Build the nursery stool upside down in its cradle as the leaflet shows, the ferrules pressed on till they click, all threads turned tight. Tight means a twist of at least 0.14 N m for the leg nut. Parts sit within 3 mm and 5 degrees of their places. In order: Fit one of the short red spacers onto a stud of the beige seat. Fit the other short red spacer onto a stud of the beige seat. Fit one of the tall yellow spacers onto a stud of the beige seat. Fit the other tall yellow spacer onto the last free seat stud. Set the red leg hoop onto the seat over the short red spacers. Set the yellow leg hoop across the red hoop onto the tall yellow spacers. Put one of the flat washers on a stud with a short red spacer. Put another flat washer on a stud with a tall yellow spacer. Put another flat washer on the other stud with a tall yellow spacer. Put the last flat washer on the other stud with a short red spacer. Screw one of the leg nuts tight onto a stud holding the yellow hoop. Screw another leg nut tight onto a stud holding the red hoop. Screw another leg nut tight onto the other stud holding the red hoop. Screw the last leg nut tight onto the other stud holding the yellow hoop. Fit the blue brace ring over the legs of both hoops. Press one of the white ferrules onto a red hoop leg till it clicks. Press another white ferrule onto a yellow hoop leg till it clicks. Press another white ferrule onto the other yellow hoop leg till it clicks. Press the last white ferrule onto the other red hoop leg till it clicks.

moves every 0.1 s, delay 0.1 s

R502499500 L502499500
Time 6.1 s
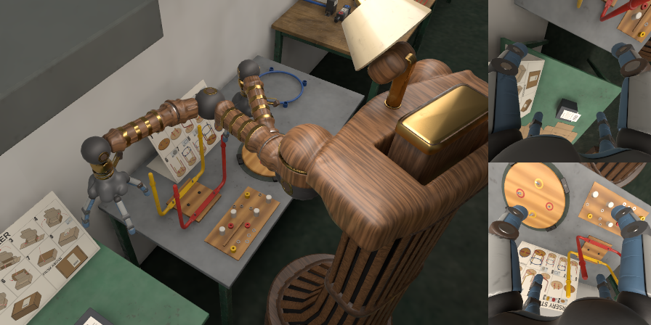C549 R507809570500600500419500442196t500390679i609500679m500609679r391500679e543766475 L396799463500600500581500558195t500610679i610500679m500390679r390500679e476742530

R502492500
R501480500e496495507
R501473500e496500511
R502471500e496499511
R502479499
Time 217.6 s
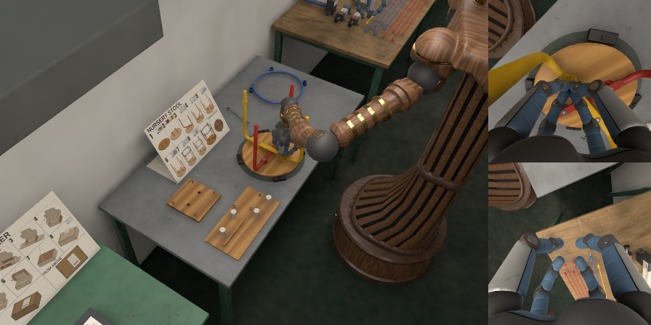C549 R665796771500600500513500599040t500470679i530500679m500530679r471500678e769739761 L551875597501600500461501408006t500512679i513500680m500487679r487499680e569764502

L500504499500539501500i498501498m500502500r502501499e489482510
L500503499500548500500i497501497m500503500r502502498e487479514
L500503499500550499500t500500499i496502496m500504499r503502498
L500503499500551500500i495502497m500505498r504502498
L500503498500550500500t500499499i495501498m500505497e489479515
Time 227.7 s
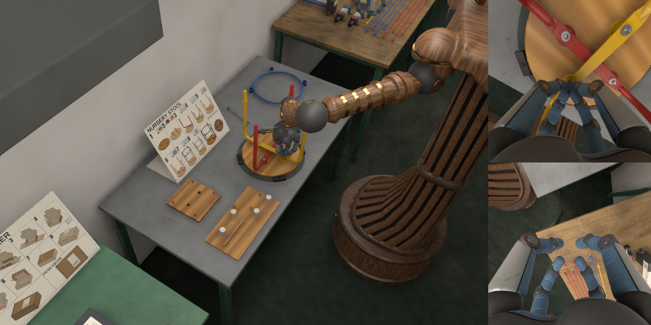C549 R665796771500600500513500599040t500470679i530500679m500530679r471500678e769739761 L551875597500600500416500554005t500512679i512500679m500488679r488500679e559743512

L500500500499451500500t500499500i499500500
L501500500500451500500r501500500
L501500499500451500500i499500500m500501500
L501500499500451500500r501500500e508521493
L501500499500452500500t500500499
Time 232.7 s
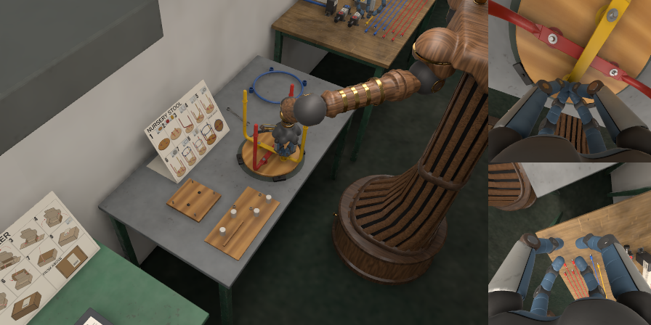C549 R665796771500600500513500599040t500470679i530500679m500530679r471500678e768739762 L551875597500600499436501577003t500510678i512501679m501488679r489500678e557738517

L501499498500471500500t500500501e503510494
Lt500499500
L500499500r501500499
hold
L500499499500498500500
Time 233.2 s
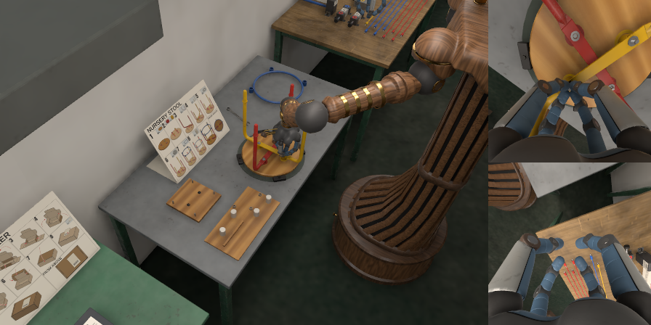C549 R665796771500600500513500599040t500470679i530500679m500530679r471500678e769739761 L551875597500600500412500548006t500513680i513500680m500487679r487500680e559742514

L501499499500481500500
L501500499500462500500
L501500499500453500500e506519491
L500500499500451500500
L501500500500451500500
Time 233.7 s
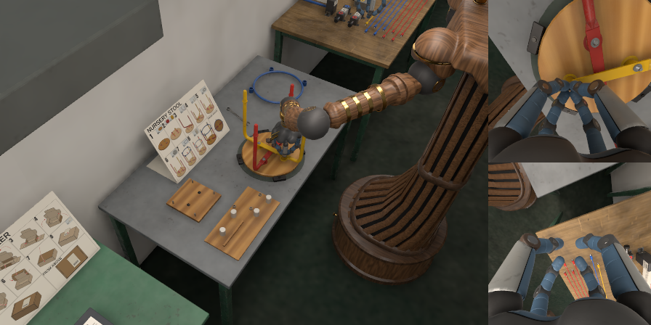C549 R665796771500600500513500599040t500470679i530500679m500530679r471500678e769739761 L551875597500600500400500501006t500513680i513500680m500487679r487500679e561747510

L500500499500451501500
L501500499500451501500e509522492
L501500499500451500500
L500501500500457500500
L500504499500475500500
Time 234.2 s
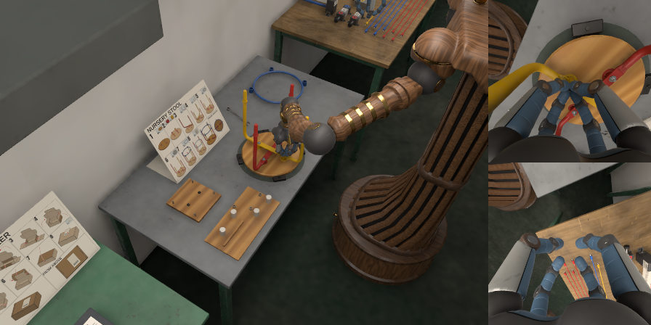C549 R665796771500600500513500599040t500470679i530500679m500530679r471500678e769739762 L551875597500600500441500419006t500513680i513500680m500487679r487500679e567760503

L501506500500497500500
L501505500500522500500t500499499i499500499e492490509
L501503499500541500500i498500499m500500501r502499500e488479511
L501503499500549500500t500497498i497500498m501501501r503499499
L500503499500551500500t500496498i495500498m502502501r504498499
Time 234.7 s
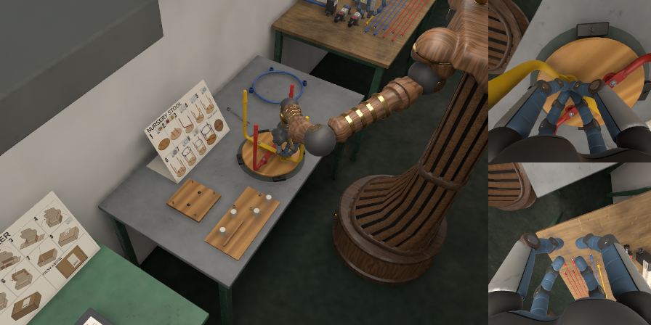C549 R666796771500600500513500599040t500470679i530500679m500530679r471500678e768739762 L551876597500600500434500425007t500513679i514499679m499487679r486501679e566759505

L501502499500551500500t500496498i494502497m503504500r506496498e488478515
L501502498500550500500t500495498i493504497m504504499r507495497
L500503498500550500500i492506496m506505497r508496495
L500503498500550500500e491480515
L501504498500550500500
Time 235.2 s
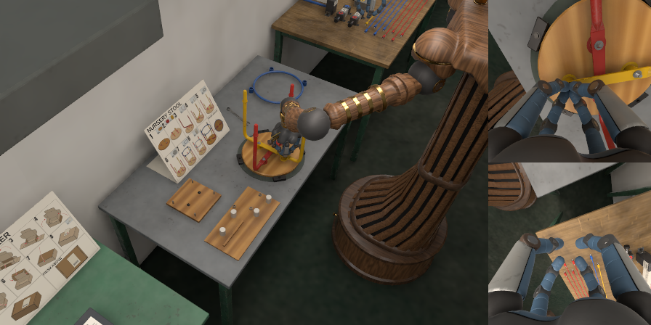C549 R666796771500600500513500599040t500470679i530500679m500530679r471500678e768739762 L551876597500600500401500511005t500511678i511500678m500486681r488498679e560747511

L501504498500550499500t500503502i504498502m497502498r496505502
L500503498500545499500t500503501i505497503m497501498r493507503
L500500499500527500500t500502500i507497504m496501498r491508504
L501497499500505500500t500501500i507497504r490507505
L501497498500479500500t500499499i502499501m498503499r497501502e502505495
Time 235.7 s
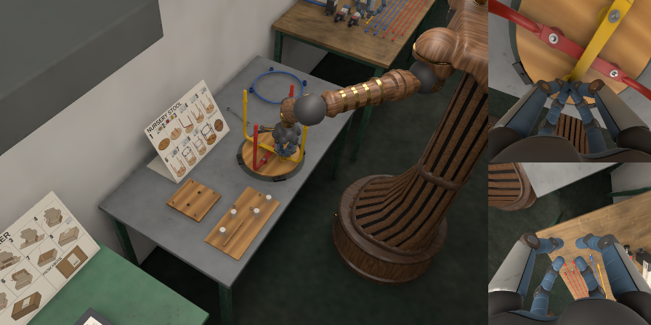C549 R665796771500600500513500599040t500470679i530500679m500530679r471500678e768739762 L551876597500600499438500578007t500513679i514499680m500487679r485503680e557738518

L501498498500459500500t500499500i497501498m500502500r504496499
L501499499501452500500i495502497m501500501r506494497e505516490
L500500500500452500500r505496497
L500500500500452500500r503498498
L501500499500451500500
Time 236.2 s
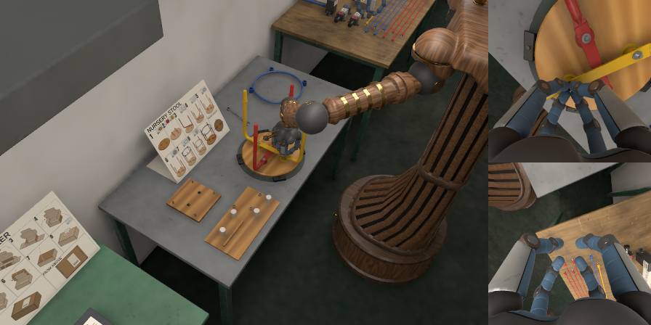C549 R666796771500600500513500599040t500470679i530500679m500530679r471500678e769740761 L551875597500600500402501520005t500512679i514499680m500488679r486501680e559744512

L501500499500451501500
L501500499500451501500e508521491
L500500499500451500500
L500499500500451500500
L501501499500456500500
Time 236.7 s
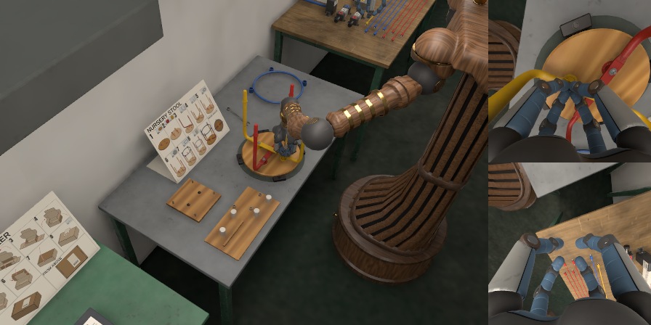C549 R665796771500600500513500599040t500470679i530500679m500530679r471500678e769739762 L551875597500600500427500432005t500512679i514500680m500488679r486500679e565756505

L501504499500475500500
L501506500500497500500
L500505500500521500500r502500499e492490510
L500504499500540500500r504499499e488480513
L500503499500547500500t500499499i497501499m501500499r505499498e488479513
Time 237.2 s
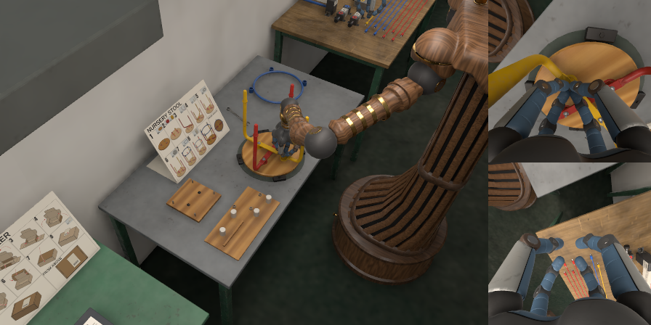C549 R666795771500600500513500599040t500470679i530500679m500530679r471500678e768739762 L551876597500600500449501414006t500513679i514500680m500487679r486500679e567761504

L500501499500543500500t500498499i496501498m501501499r506498498
L501496498500526500500t500497498i494503498m502503498r507497497
L501490498t500496498i493505497m502504498r508496497
L501487499t500499500r504498498
L501488499i499501499m500502499r500500499
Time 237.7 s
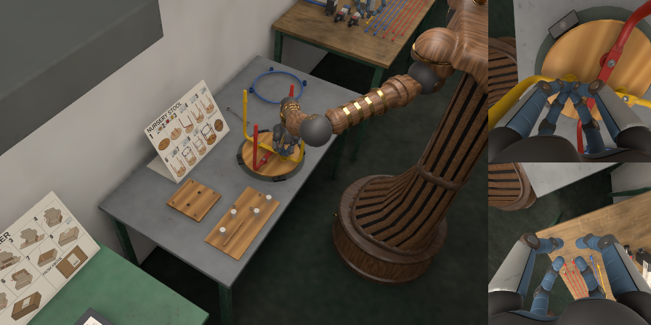C549 R665796771500600500513500599040t500470679i530500679m500530679r471500678e768739762 L551874597500600500410500456006t500512678i512501679m501487679r489499679e563751507

L501493499t500499500i500499500m499501500r499501500
Lt500499500
hold
hold
Lt500514500i538500510m500498491r462500510
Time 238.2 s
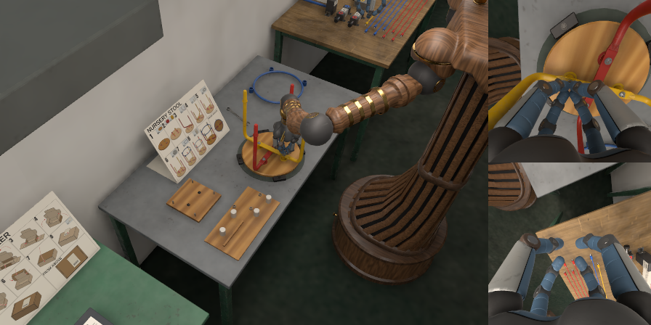C549 R665796771500600500513500599040t500470679i530500679m500530679r471500678e769739761 L551871597500600500410500456006t500512680i513500680m500487679r487500680e563749506

Lt500524491i604500498m500496484r396500498
Lt500519485i626500475r374500475
Lt500509485
Lt500499492
Lt500494497
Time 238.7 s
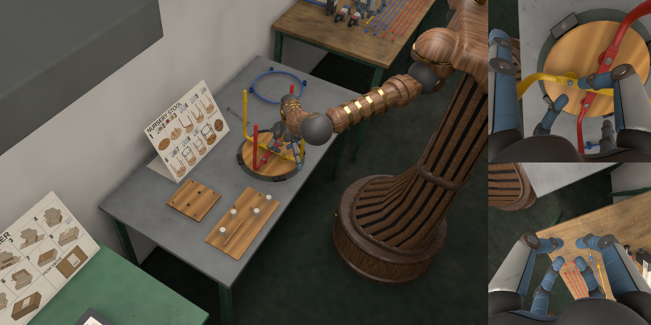C549 R665796771500600500513500599040t500470679i530500679m500530679r471500678e769739762 L551871597500600500410500456030t500533664i639500664m500483663r361500663e563749506

Lt500493499
Lt500492500
hold
Lt500495500
Lt500495500
